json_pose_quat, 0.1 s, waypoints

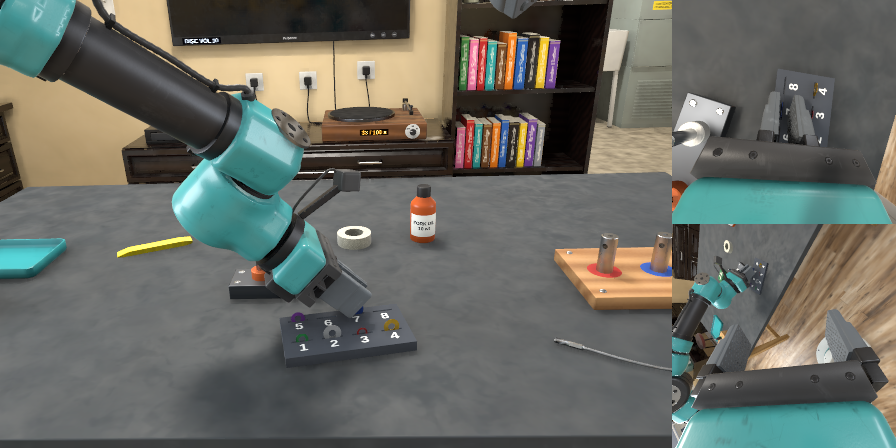R 446 -276 1145, 65 19 -74, -30 -83 -47, 94. L 801 -21 838, 40 -59 -70, -83 -57 0, 14. Camera 295 -247 1155, 83 40 -38, 42 -91 -3
{"right": {"position": [0.446, -0.276, 1.145], "rotation": [0.184, -0.903, 0.228, -0.314], "gripper": 0.094}, "left": {"position": [0.801, -0.021, 0.838], "rotation": [0.181, 0.816, -0.430, 0.341], "gripper": 0.014}}

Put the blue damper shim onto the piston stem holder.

{"left": {"position": [0.801, -0.020, 0.837], "rotation": [0.176, 0.817, -0.430, 0.341], "gripper": 0.000}}
